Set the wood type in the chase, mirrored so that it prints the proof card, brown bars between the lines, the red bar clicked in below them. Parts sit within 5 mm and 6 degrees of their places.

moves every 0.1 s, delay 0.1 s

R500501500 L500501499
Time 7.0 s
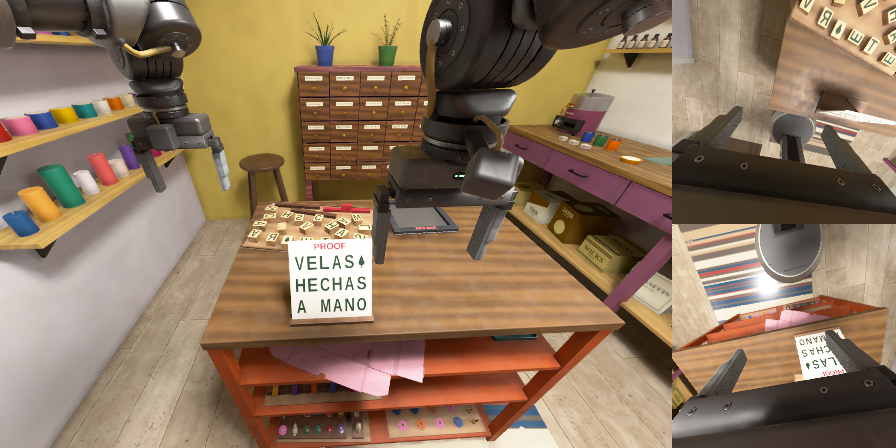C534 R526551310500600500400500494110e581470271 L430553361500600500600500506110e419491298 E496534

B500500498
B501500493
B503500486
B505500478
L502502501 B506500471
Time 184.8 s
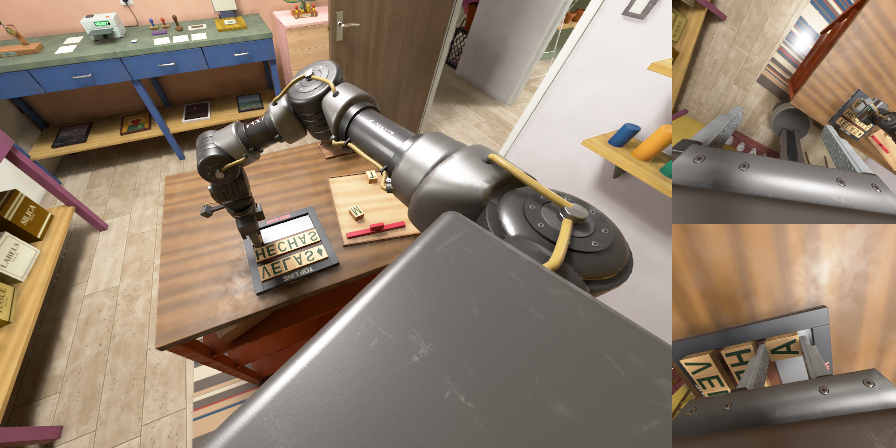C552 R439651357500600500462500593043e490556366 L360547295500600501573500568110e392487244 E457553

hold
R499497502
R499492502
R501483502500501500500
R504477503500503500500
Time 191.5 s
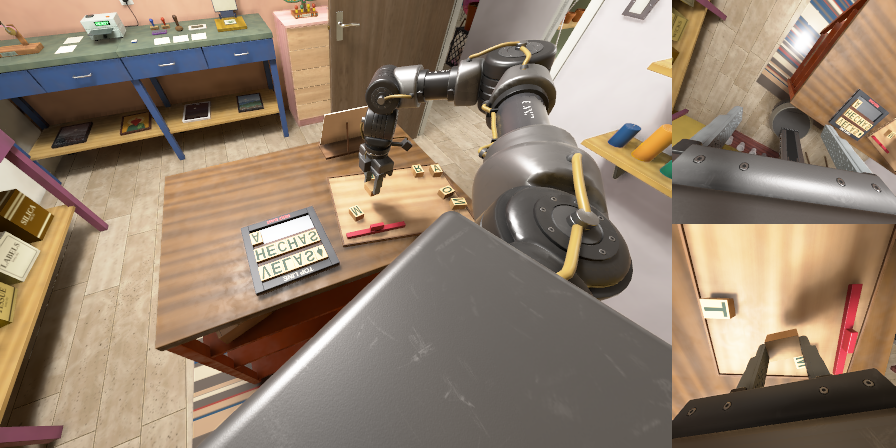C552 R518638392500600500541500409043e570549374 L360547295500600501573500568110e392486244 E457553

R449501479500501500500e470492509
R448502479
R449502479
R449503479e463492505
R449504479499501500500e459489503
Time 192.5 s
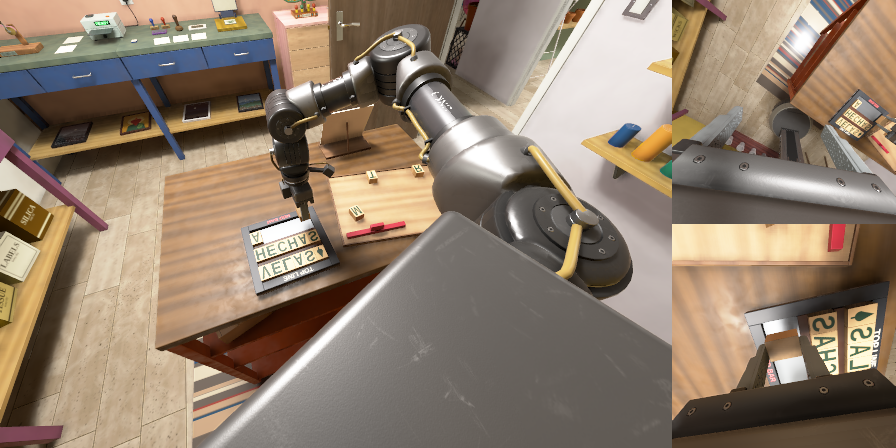C552 R468641370501600500540500408043e520548378 L360547295500600501573500568110e392486244 E457553

R451509480
R457508483
R465507487e473499490
R477505491
R487503496
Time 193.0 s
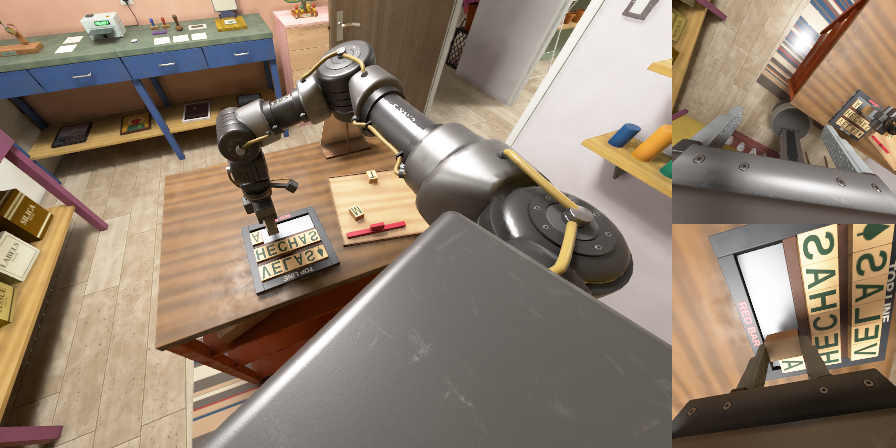C552 R448643362500600500539500408043e500551372 L360547295500600501573500568110e393486244 E457553

R495502499
R498502501
hold
hold
hold
R498504502
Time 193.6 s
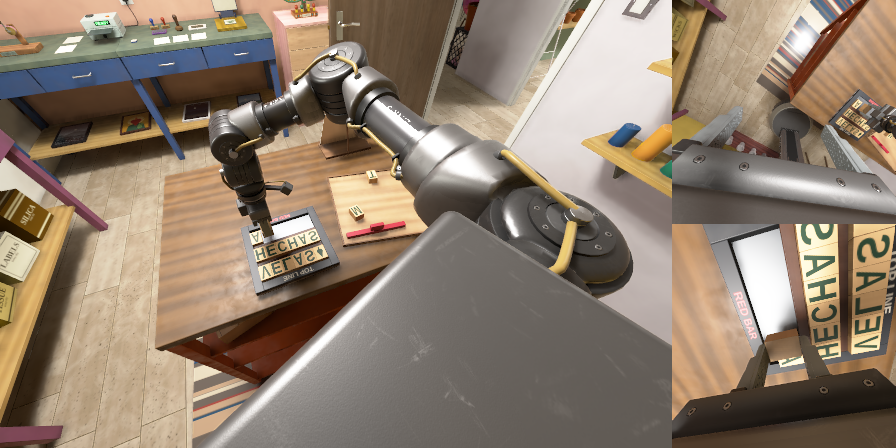C552 R447644361500600500539500408043e499551371 L360547295500600501573500568110e393486244 E457553

R498506502500501500500
R498509502
R498510501
R498512501
R498512501
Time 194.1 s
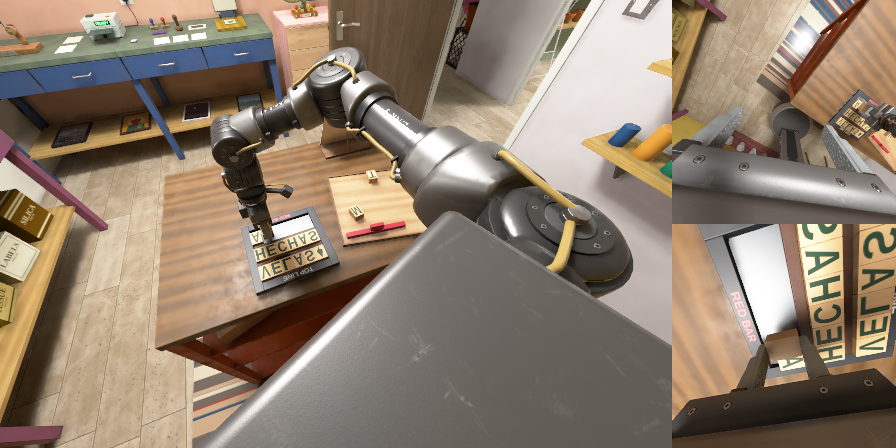C552 R446647361500600500538500407043e498554371 L360547295500600501573500568110e393486244 E457553

R497511499
R496510497
R497508497
R498506498
R498505500
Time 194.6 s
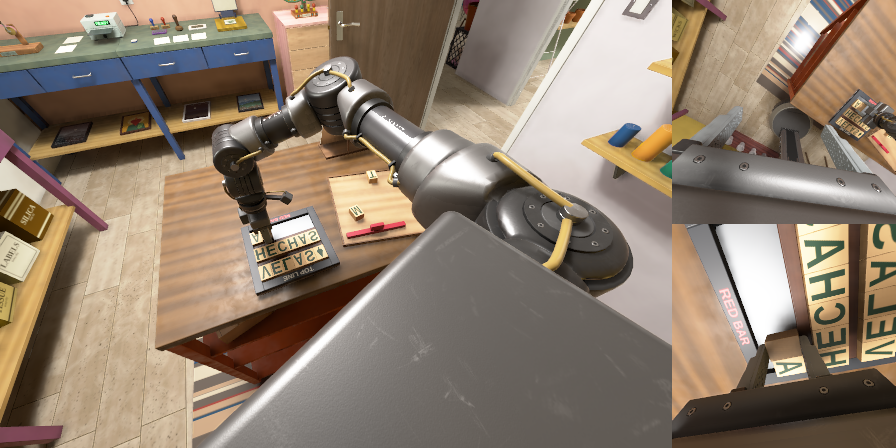C552 R446651360500600500538500407043e497556370 L360547295500600501573500568110e393486244 E457553

hold
R498503501
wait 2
R498502501500500500510
R499501502500500500507
R499501502
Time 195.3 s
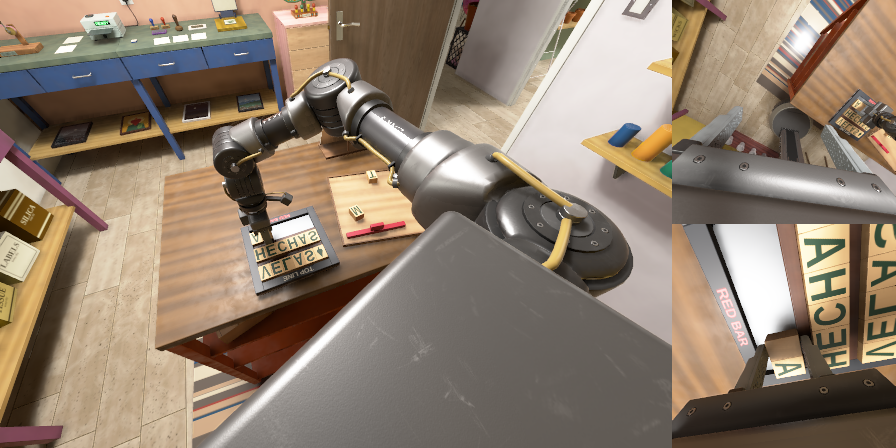C552 R446651360500600500538500408053e497557370 L360547295500600501573500568110e393486244 E457553

R499501502
R499498501
R499492501
R501483502
R504477503
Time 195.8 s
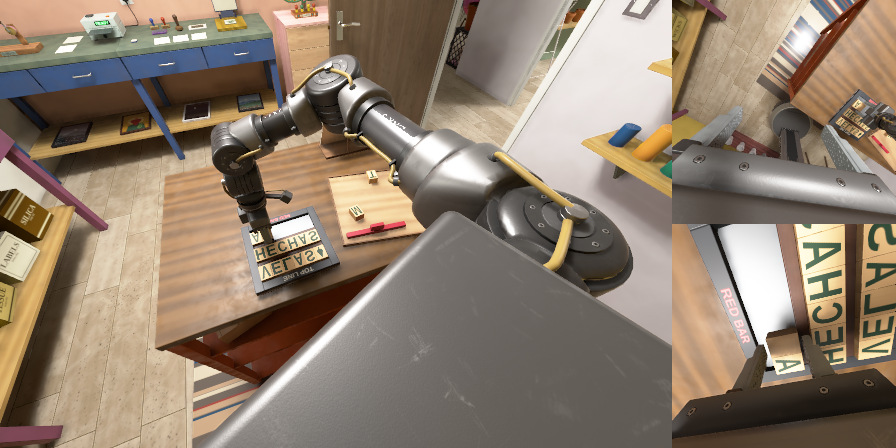C552 R446646360500600501538501408050e498554370 L360547295500600501573500568110e393486244 E457553

R513480506499499500500
R522488510e531483513
R535497514500498500500e540486515
R543501516500498500500
R548502517500498499500
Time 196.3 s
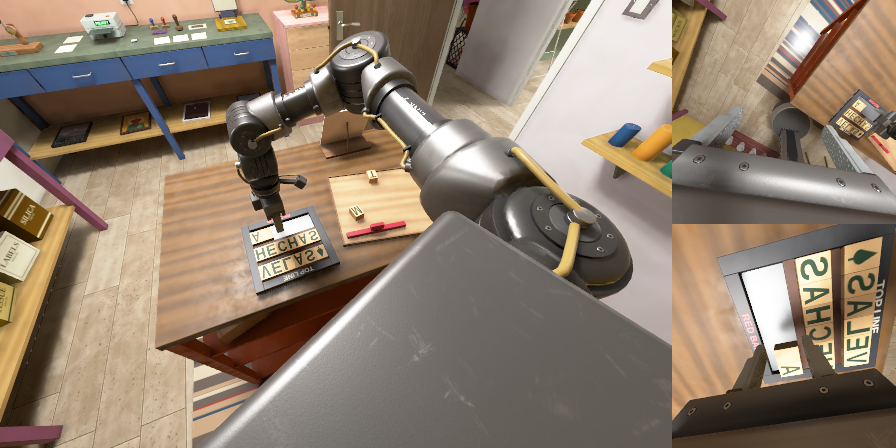C552 R460641365499600501540501409050e512548376 L360547295500600501573500568110e392486244 E457553

R550502518499497499500
R550501518
R550502518500498500500
R549503518500497500500
R549504518500497500500e556495498
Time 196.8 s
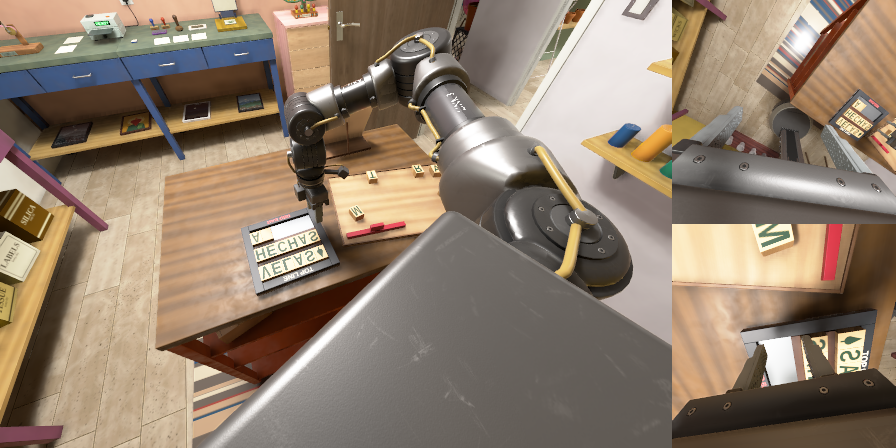C552 R489641374499600500545500411050e540548380 L360547295500600501573500568110e392486244 E457553

R550506518500498499500
R548507517500498499500
R542508515500498499500
R533509512500498500500
R521507509
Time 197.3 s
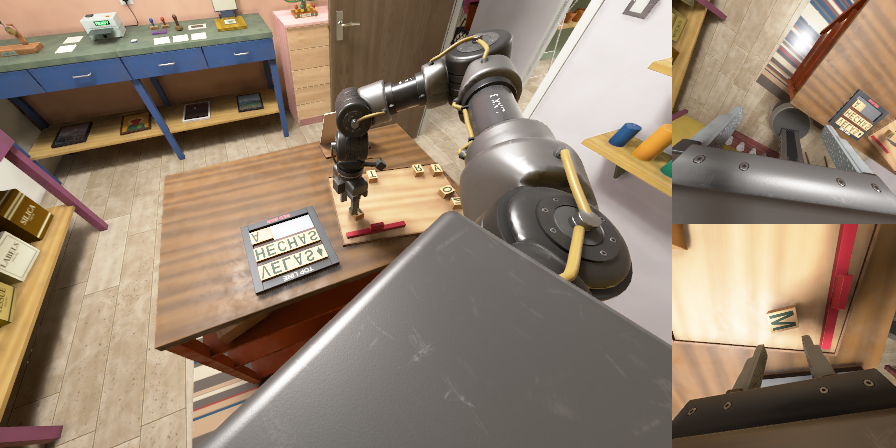C552 R510643381500600500548500412050e561549377 L360547295500600501573500568110e392486244 E457553

R512505506
hold
hold
hold
hold
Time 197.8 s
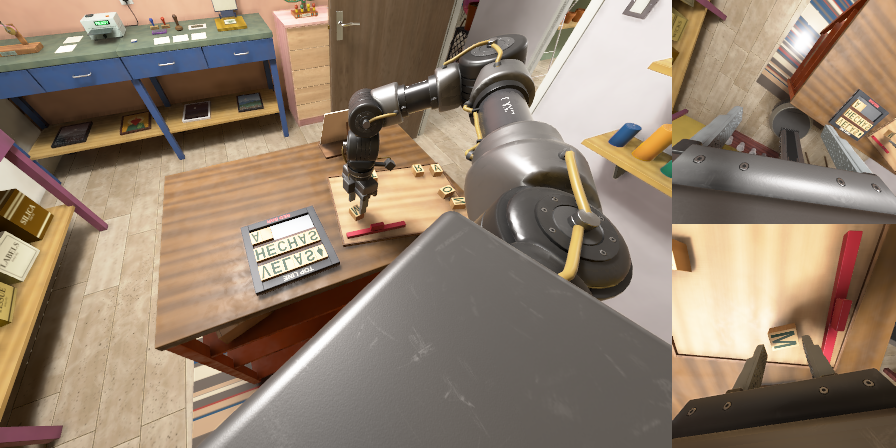C552 R513644382500600500548501412050e565549376 L360547295500600501573500568110e393486244 E457553

hold
R499504501
R499508501
R499514501
R499518502
R500516502
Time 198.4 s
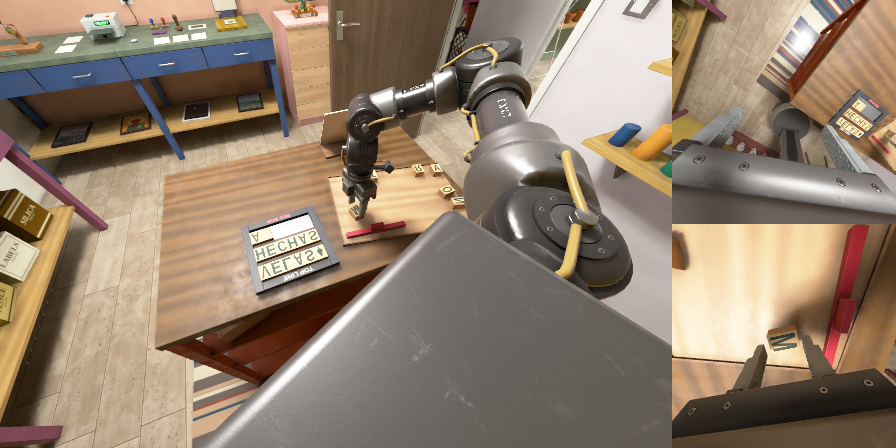C552 R513649382500600500548500413050e564552377 L360547295500600501573500568110e393486244 E457553

R500511502500500500487
hold
hold
hold
hold
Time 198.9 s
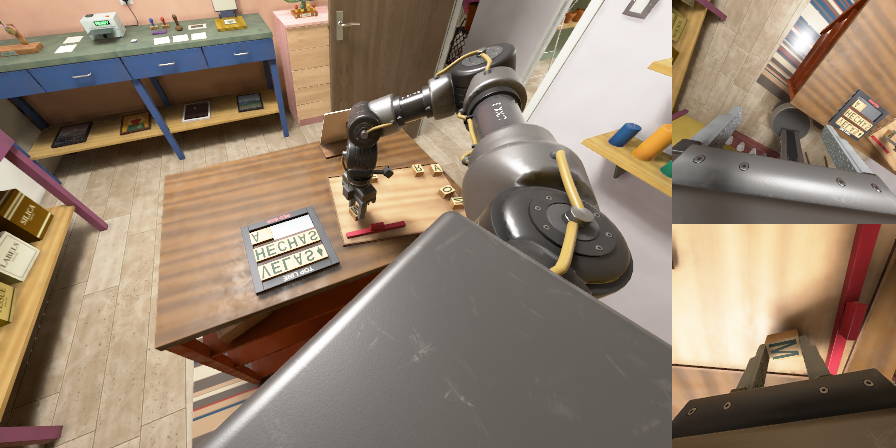C552 R513651382500600500548500413043e563553377 L360547295500600501573500568110e393486244 E457553

hold
R499501501499500499491
R499497501
R499492501500500500500
R499482501e515485496
R497473500
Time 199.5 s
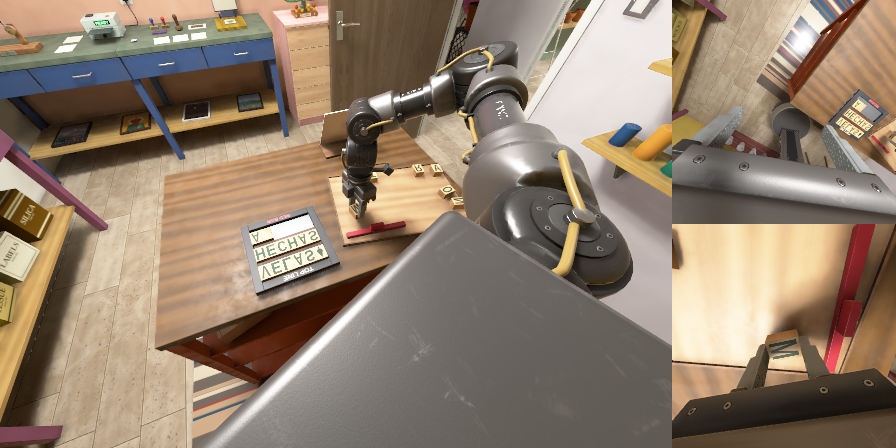C552 R513647382500600500549500413043e564551376 L360547295500600501573500568110e393486244 E457553

R492473499
R485479496
R473489494500501499500
R463497491500502499500
R456501488500503500500
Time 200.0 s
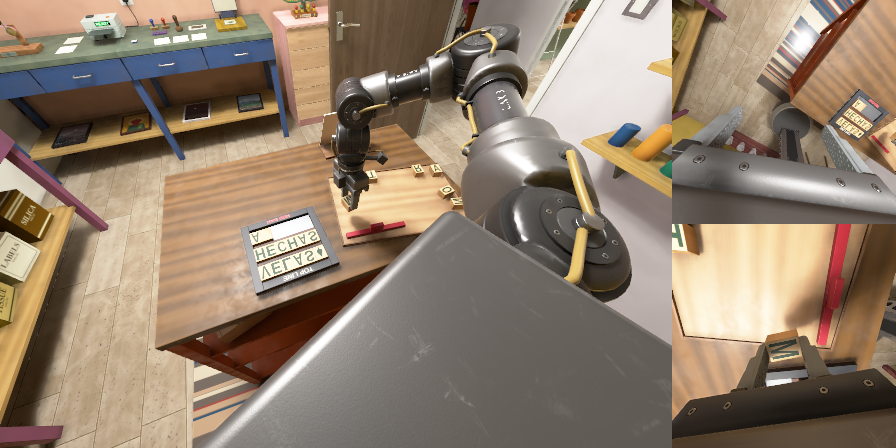C552 R503638379500600500547500412043e555546378 L360547295500600501573500568110e392486244 E457553

R452501487499503500500
R451502486499503500500e461495503
R451502486500503500500e460494501
R451503486e461496499
R452505487500502500500e462499497
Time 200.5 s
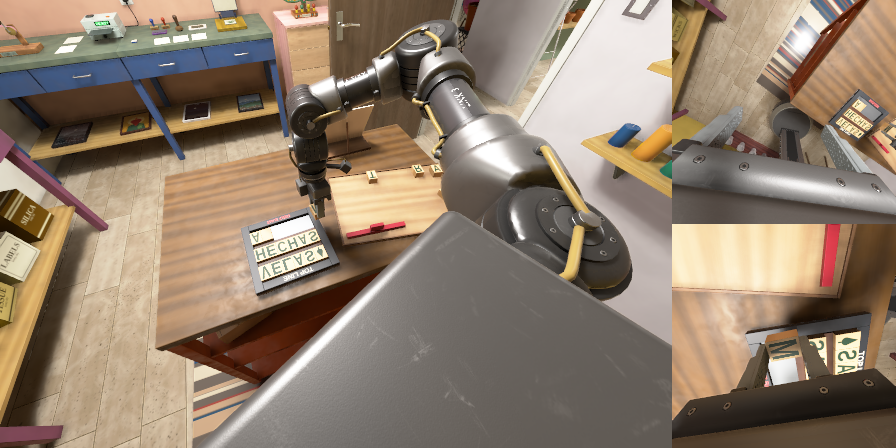C552 R476638371500600500543500410043e531545379 L360547295500600501573500568110e392486244 E457553

R453508487500503500500e460503494
R454511487500503501500e463503493
R460514489500502501500
R467513492500502500500
R478509495
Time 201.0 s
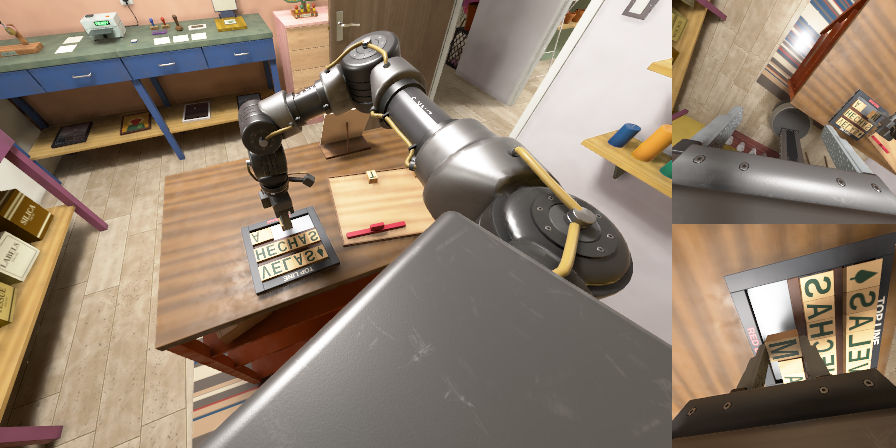C552 R457643365500600500539500408043e509550375 L360547295500600501573500568110e393486244 E457553

R488506498
R494504500
hold
hold
hold
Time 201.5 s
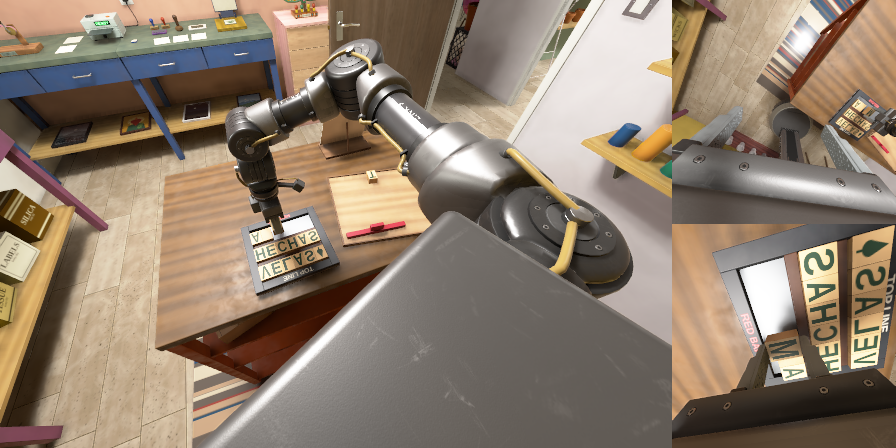C552 R454644364500600500538500408043e506551374 L360547295500600501573500568110e392486244 E457553

hold
R499503502
R499505502
R499508501
R499511501
R498512501
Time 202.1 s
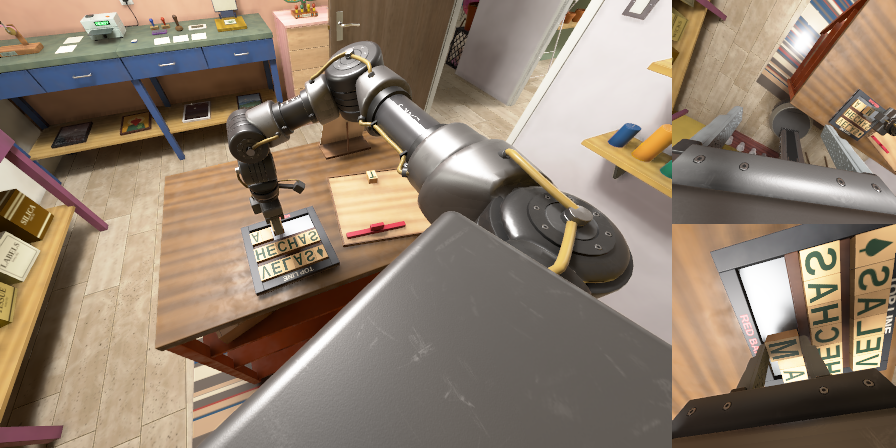C552 R454646364500600500538500408043e505552374 L360547295500600501573500568110e392486244 E457553

R498512501
R497511499
R496510497
R496508498
R497506499
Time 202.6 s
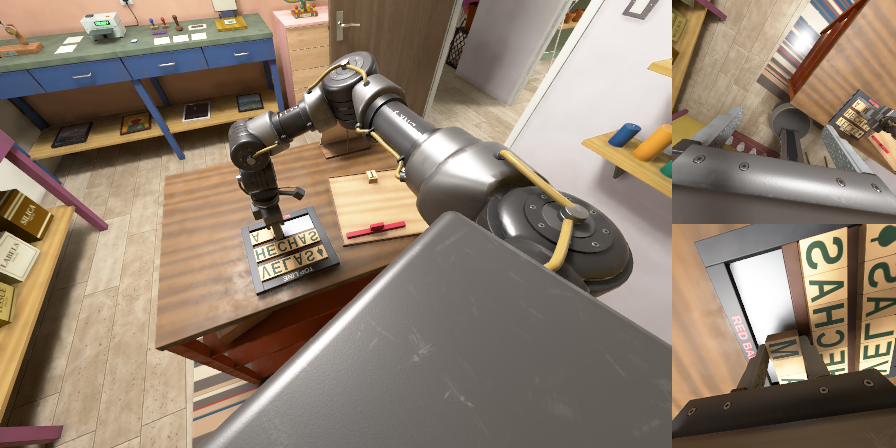C552 R453651363500600500538500408043e504556373 L360547295500600501573500568110e392486244 E457553

R498505500
hold
hold
hold
R498503501499500500510
R499502501499500500507
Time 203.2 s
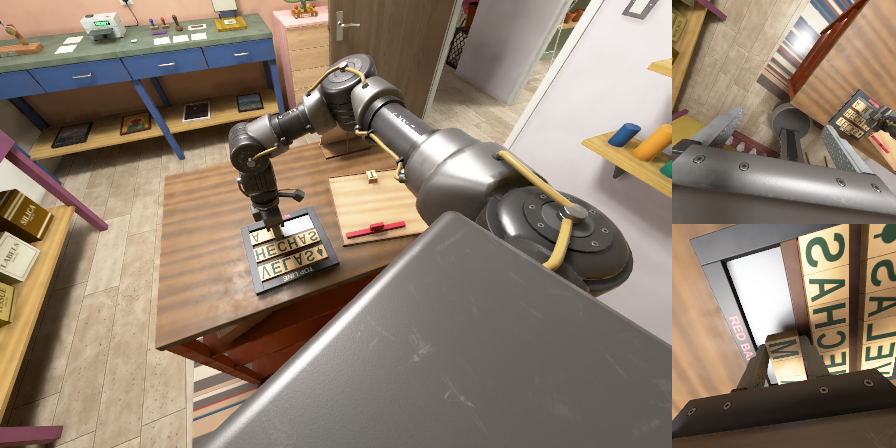C552 R453651363500600500538500408043e504556373 L360547295500600501573500568110e392486244 E457553

hold
R499501502500500500500
R498497502
R499492501
R501483502
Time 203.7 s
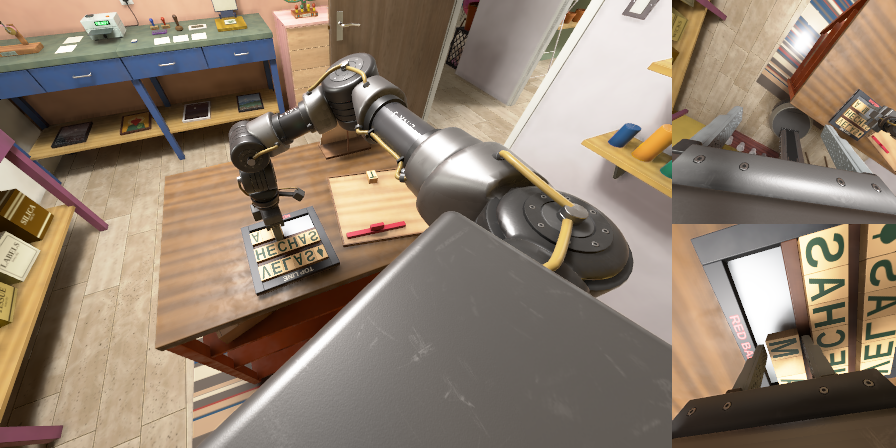C552 R453649363500600500538500408050e504555373 L360547295500600501573500568110e392486244 E457553

R504477504
R512480508500501500500
R522488513
R533496519500502500500e540488511
R541500523500503500500e548491511
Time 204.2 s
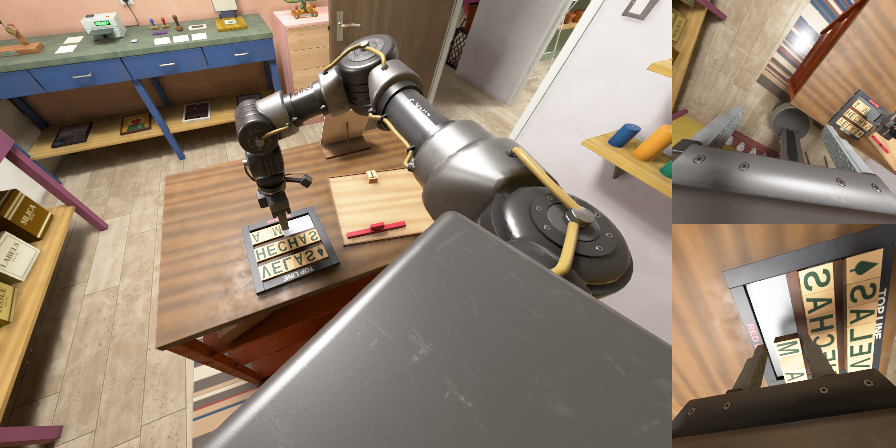C552 R462641368500600501537501407050e515549377 L360547295500600501573500568110e393486244 E457553

R546502526499503499500e553494510
R547502526499503499500e556495508
R547502526500503500500e555494504
R548503526500503500500
R548502527
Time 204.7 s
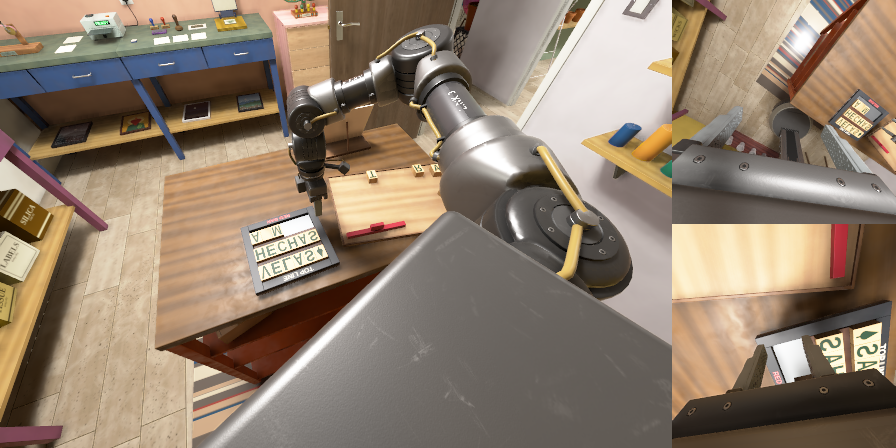C552 R487640380500600500531500405050e540547380 L360547295500600501573500568110e393486244 E457553

R548501527500502499500
R549502527500503499500
R547502526500503500500
R547502526500503500500e549496489
R547502526500503500500
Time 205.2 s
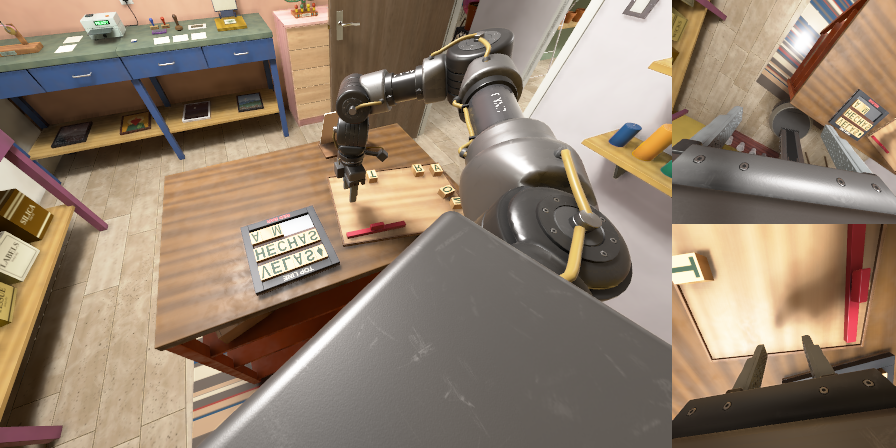C552 R513641393500600500527500404050e562548377 L360547295500600501573500568110e393486244 E457553

R548502526500503499500
R549502526500503499500
R548502527500503500500
R548502527500503500500
R549503527500503499500
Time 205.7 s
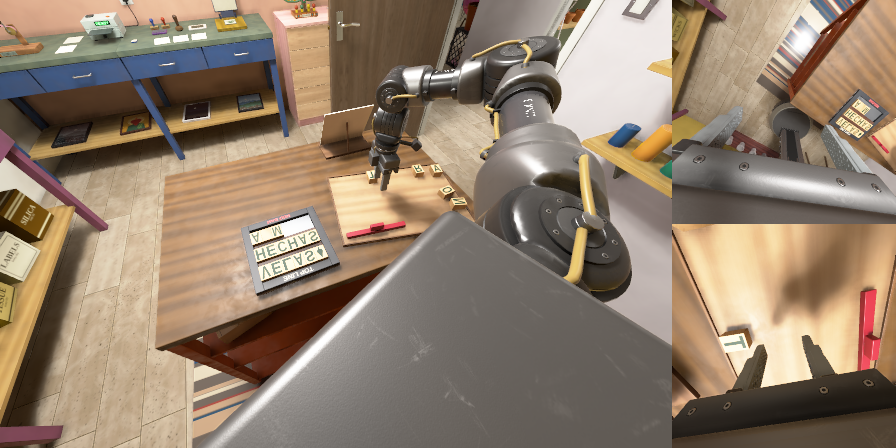C552 R539641406499600500522500402050e578549371 L360547295500600501573500568110e392486244 E457553

R548503526500503499500
R548505526500503499500
R549505527501503500500e520500489
R548506527501503500500e514499493 Le498492486
R548506527500503500500
